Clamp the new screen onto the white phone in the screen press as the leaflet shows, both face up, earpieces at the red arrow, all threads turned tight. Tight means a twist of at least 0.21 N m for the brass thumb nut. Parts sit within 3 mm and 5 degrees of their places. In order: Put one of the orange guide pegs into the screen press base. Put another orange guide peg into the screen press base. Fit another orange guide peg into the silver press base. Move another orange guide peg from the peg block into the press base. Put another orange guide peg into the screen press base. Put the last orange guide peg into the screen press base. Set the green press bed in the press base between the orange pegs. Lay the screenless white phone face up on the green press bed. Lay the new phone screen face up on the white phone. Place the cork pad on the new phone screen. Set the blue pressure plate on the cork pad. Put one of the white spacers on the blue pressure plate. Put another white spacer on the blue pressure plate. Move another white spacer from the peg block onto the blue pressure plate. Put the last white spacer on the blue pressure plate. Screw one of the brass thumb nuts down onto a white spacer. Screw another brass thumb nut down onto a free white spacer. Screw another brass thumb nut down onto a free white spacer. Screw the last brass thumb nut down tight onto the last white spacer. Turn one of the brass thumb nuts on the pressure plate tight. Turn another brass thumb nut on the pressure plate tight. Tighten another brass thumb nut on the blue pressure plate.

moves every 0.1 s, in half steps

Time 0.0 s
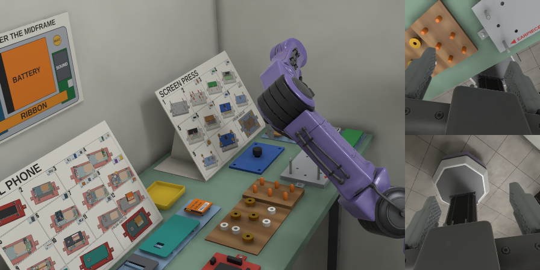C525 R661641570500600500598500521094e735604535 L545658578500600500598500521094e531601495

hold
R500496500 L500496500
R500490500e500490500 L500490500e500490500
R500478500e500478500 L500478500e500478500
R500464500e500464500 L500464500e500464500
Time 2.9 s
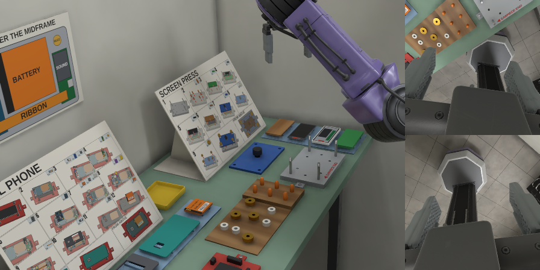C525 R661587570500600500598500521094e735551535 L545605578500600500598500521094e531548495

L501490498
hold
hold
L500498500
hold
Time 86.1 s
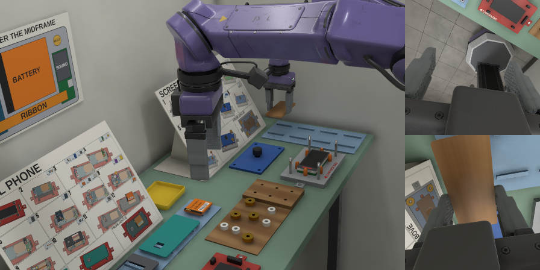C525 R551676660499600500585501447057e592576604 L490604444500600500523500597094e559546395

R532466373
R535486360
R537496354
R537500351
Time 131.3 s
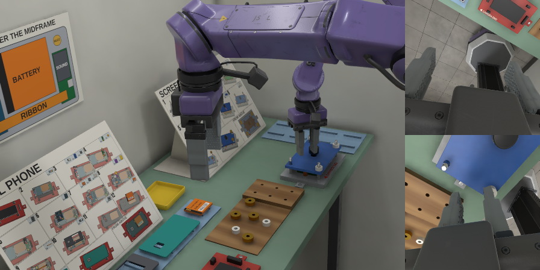C525 R557675579500600501597500522030e588542572 L490604444500600500523500597094e559545395

R396500392
R396500392
R396500392
R396500392
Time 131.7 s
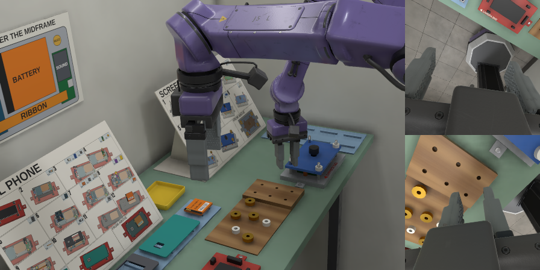C525 R540675563500600501597499522030e579545560 L490604444500600500523500597094e559545395

R398500393
R398500393
R398500393
R398504393
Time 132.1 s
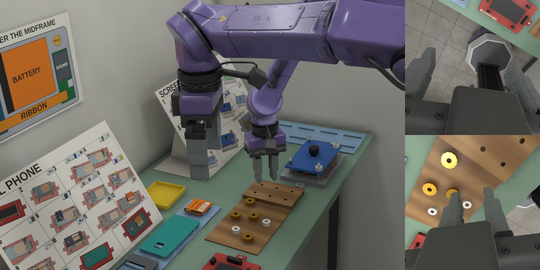C525 R524676547500600501597499522030e572551549 L490604444500600500523500597094e559545395

R400512394
R403526400e453574459
R411548406e450590476
R426562425e453594492
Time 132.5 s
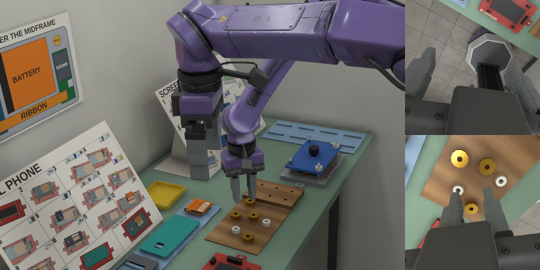C525 R509680531501600501597499523030e565561541 L490604444500600500523500597094e559545395

R451568449499500502500e462586501
R472558474e474564500
R487538490e486538502
R496520499499500502500e494516501
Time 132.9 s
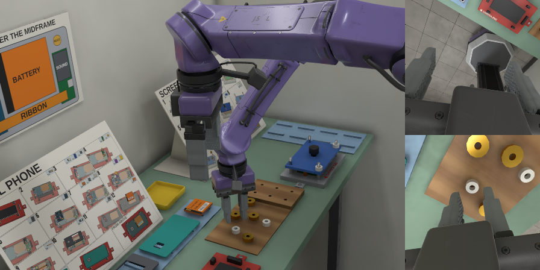C525 R504689526500600500597500522030e560573541 L490604444500600500523500597094e559546395

hold
hold
hold
hold
R500510500
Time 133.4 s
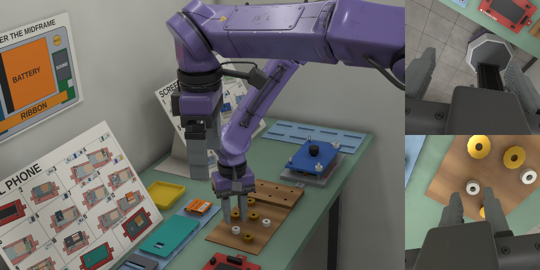C525 R504689526500600500597500522030e560574541 L490604444500600500523500597094e559545395

R500522500
R500530500
R500532500e492526507
R500532500e493526509
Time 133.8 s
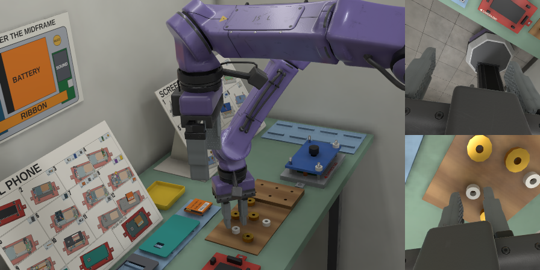C525 R504693526500600500597500523030e559577541 L490604444500600500523500597094e559545395

R502530501e493526512
R502524501e495520509
R500516500
R500508500
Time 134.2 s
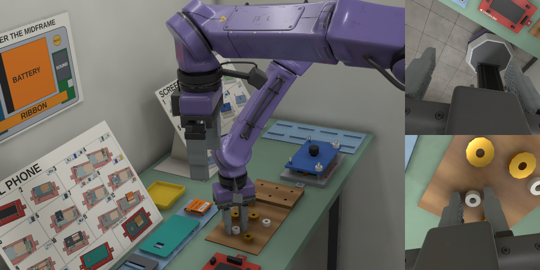C525 R504697526500600500597500523030e558580543 L490604444500600500523500597094e559546395

hold
hold
R500500500500500500470
hold
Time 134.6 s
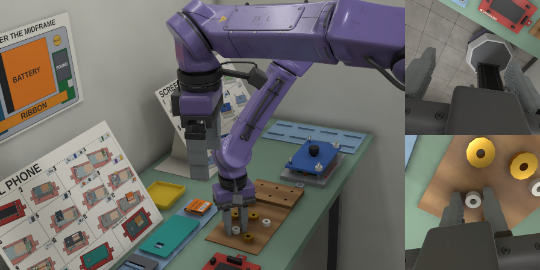C525 R504698526500600500597500523019e558581543 L490604444500600500523500597094e559546395

hold
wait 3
R502480501
R502458501
R504432505
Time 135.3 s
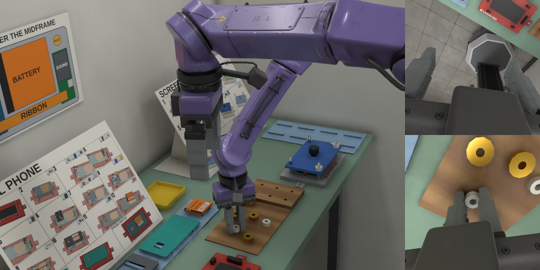C525 R504695526500600500597500523019e559579543 L490604444500600500523500597094e559546395

R510416513
R527410536
R548412565
R566430594
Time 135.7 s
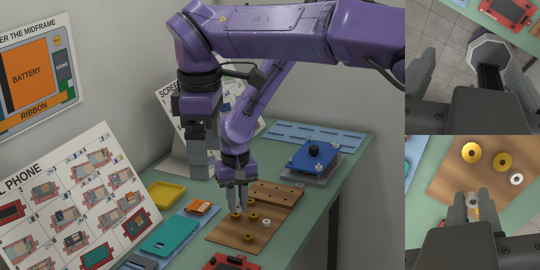C525 R507682531499600500597501523019e563566546 L490604444500600500523500597094e559546395

R580452612e549420574
R588474621e549438581
R590488625e549450581
R592496627e549460581
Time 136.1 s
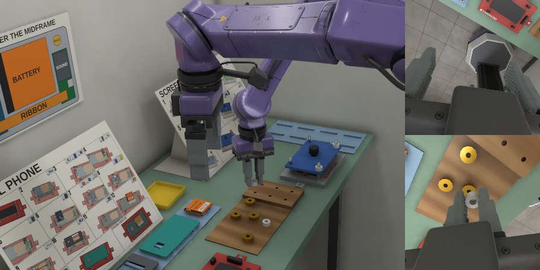C525 R520676549499600500597501523019e571555558 L490604444500600500523500597094e559546395

R592498627e550466579
R593500625e553472579
R592500627e555478576
R591500624e558482575
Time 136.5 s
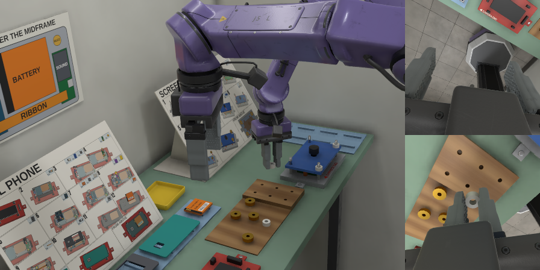C525 R534676568500600500597501523019e579550570 L490604444500600500523500597094e559545395

R587500620e561486572
R576502602e553490562
R560502579e543496549
R538502549
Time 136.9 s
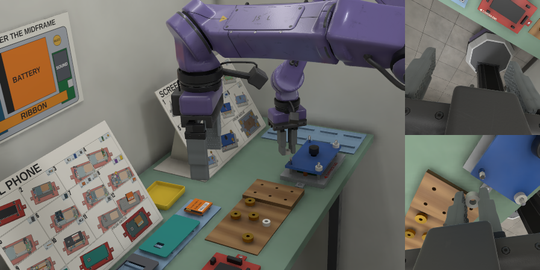C525 R546676585500600499597501523019e588548581 L490603444500600500523500597094e559545395

R518500526
hold
hold
hold
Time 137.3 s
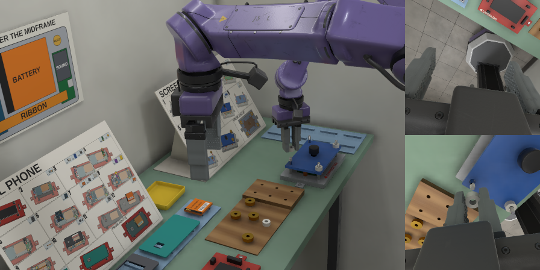C525 R548676588500600500597500523019e590548583 L490604444500600500523500597094e559545395

hold
R502506501
R499514502
R499524502
R499528502
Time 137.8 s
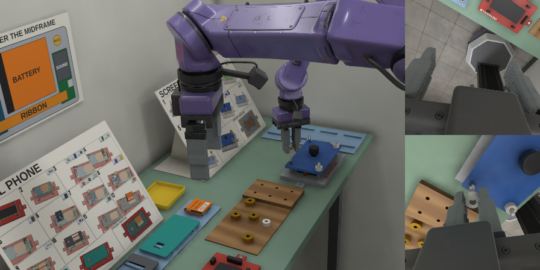C525 R548678588500600500597500523019e589549583 L490604444500600500523500597094e559545395

R500526500
R500520500
R500512500
R501510498
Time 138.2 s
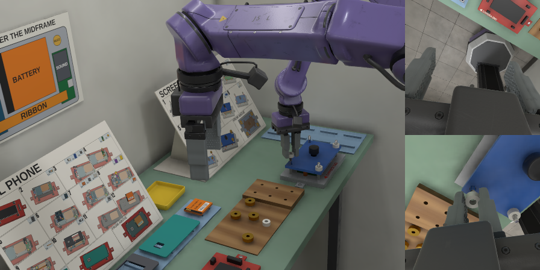C525 R548681589500600500597500523019e586551583 L490604444500600500523500597094e559545395

R500508500
R500510500
R500514500
R500520500
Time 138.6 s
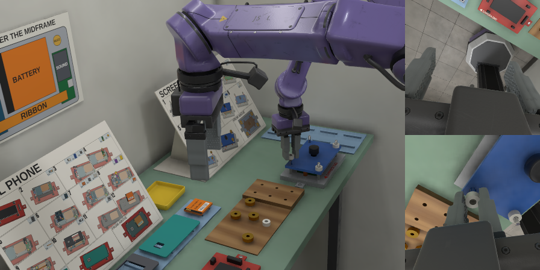C525 R548683589500600500597500523019e585552583 L490604444500600500523500597094e559545395

R500522500
R500522500
R500520500
R500514500
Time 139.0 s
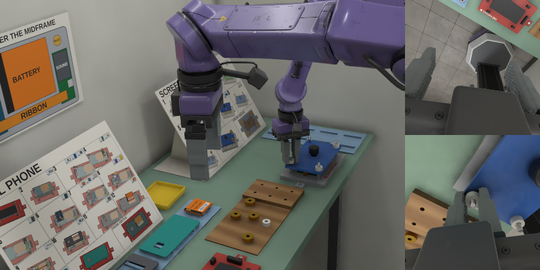C525 R548686589500600500597500523019e583555583 L490604444500600500523500597094e559545395

R500508500
hold
hold
hold
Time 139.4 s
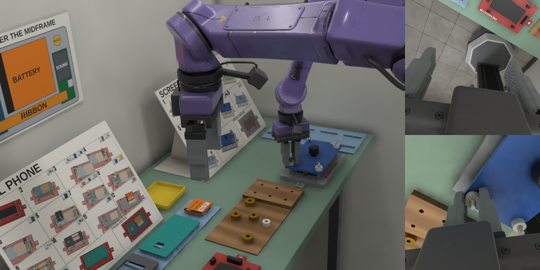C525 R548687589500600500597500523019e582556583 L490604444500600500523500597094e559545395

R500500500500500500511
hold
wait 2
R501496498
R501480498
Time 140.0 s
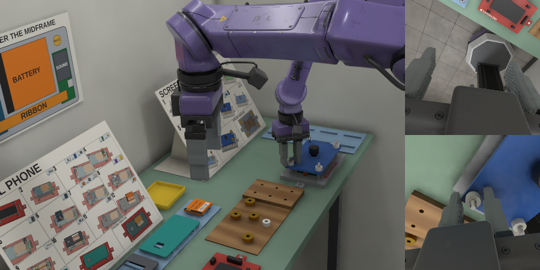C525 R548687589500600500597500523030e582556583 L490604444500600500523500597094e559545395

R500460497
R494446485
R485444463
R469458428e496470454
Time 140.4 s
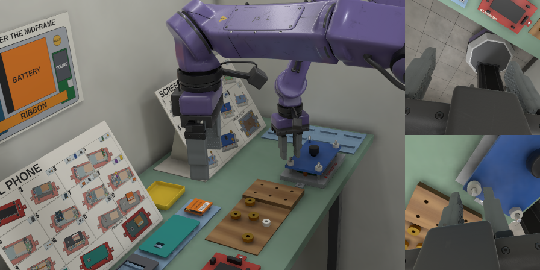C525 R548680587500600500597500523030e585551581 L490604444500600500523500597094e559545395

R457474396e475482435
R446488374e457494421
R441496363e453500413
R441498358e453506410
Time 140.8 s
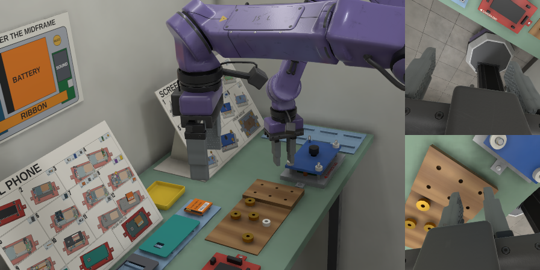C525 R540677570500600500597500523030e580548570 L490604444500600500523500597094e559545395

R442500356e457512411
R442500356e460516411
R442506359e462524415
R446526370e457540419
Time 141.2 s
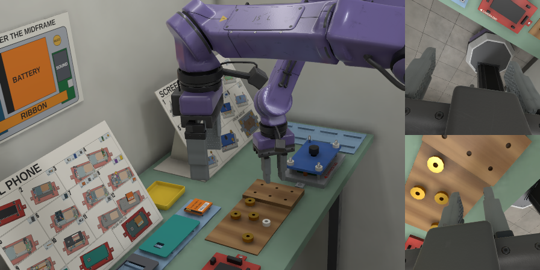C525 R530677548500600501597500523030e573551556 L490603444500600500523500597094e559545395

R453552385e454556426
R468566417e454562444
R481568450
R492550478
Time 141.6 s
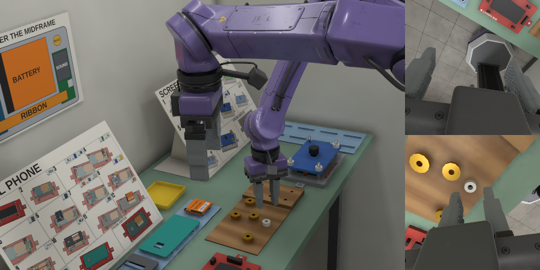C525 R524686533501600500597499522030e566559546 L490604444500600500523500597094e559545395

hold
hold
hold
hold
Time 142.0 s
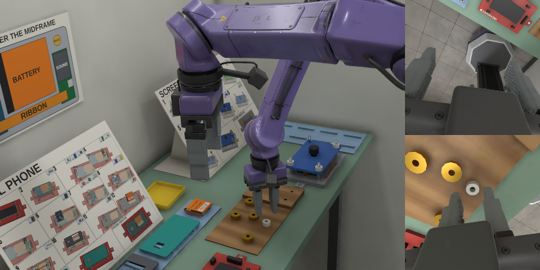C525 R524689532500600500597500523030e565562545 L490604444500600500523500597094e559545395

R500512500
R500524500
R500532500
R500532500
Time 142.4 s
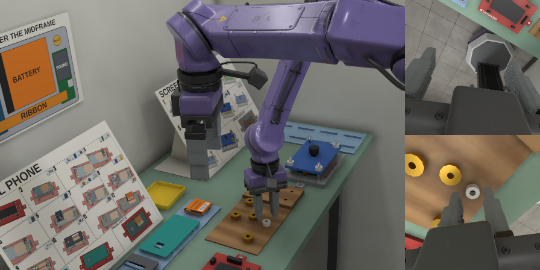C525 R524693532500600500597500523030e564564544 L490604444500600500523500597094e559545395

R500530500
R500528500
R500522500
R500516500
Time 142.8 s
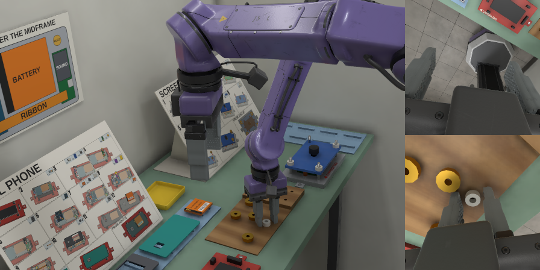C525 R524697532500600500597500523030e562568544 L490604444500600500523500597094e559545395

hold
hold
hold
R500500500500500500470
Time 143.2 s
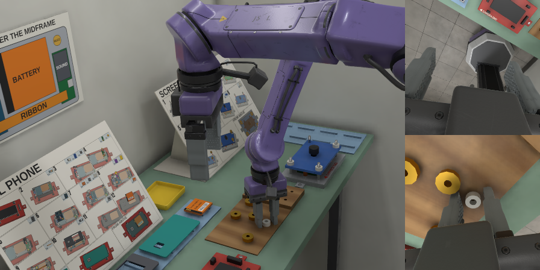C525 R524698532500600500597500523030e562569544 L490604444500600500523500597094e559545395

hold
hold
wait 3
R500480500
R502458501
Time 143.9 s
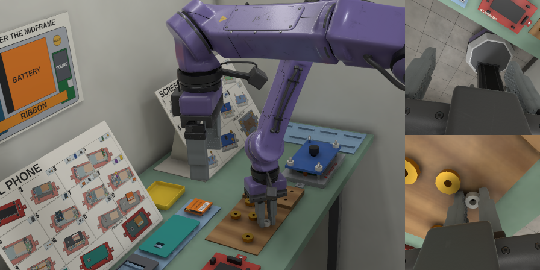C525 R524697532500600500597500523019e562568544 L490604444500600500523500597094e559545395

R502434504
R507418513
R522410540
R536412571e553422559
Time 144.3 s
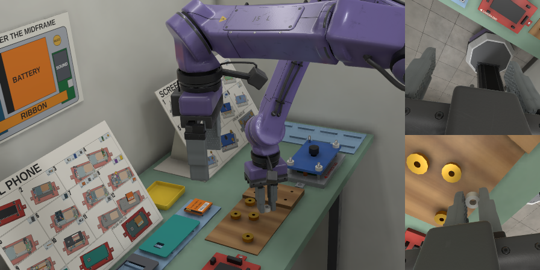C525 R524686534500600500597500523019e567559546 L490604444500600500523500597094e559545395

R551430600e557430577
R560452622e555446586
R567474633e551460588
R569488637e548472588
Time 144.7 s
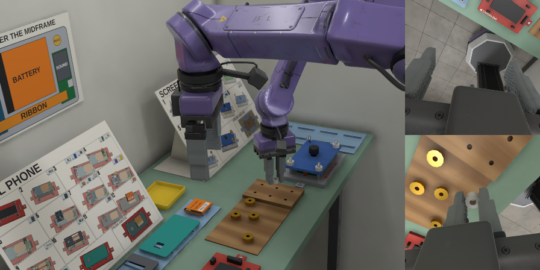C525 R533676551499600500597501523019e575549558 L490604444500600500523500597094e559546395

R570496638e548480588
R570498638e551488588
R570500638e555492586
R570500638e561496585
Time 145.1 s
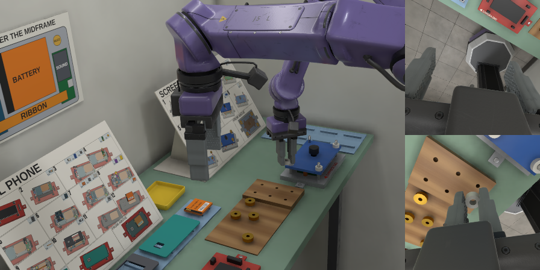C525 R544676572500600499597500523019e584547573 L490604444500600500523500597094e559545395

R570502638e565500583
R570500638e570504582
R572502639e573508579
R569500639503500500500e576512574
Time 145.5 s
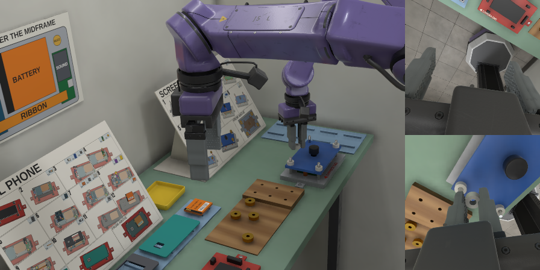C525 R555676593500600499597501523019e595547586 L490604444500600500523500597094e559546395

R570500638e579516571
R567500633
R559500614
R545502588
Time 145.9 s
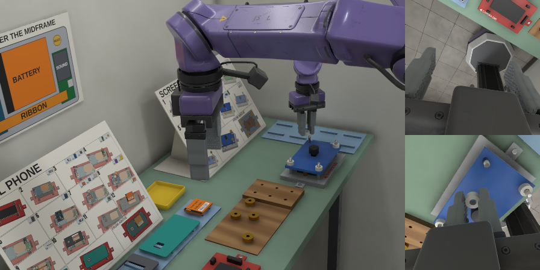C525 R565676614499600499597501523019e607550597 L490603444500600500523500597094e559545395

R530500556
R515500529
hold
hold
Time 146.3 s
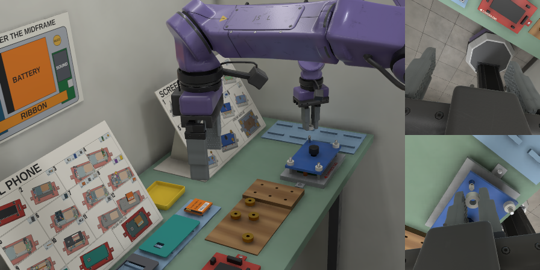C525 R569676621500600500597500523019e611551599 L490604444500600500523500597094e559545395

hold
hold
R498506499
R497514498
R497524498
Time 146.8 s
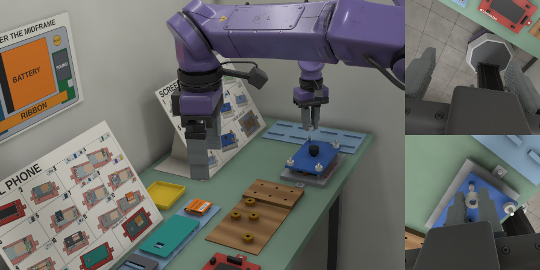C525 R569677621500600500597500523019e610552600 L490604444500600500523500597094e559545395

R498528499
R500526500
R500518500
R500512500
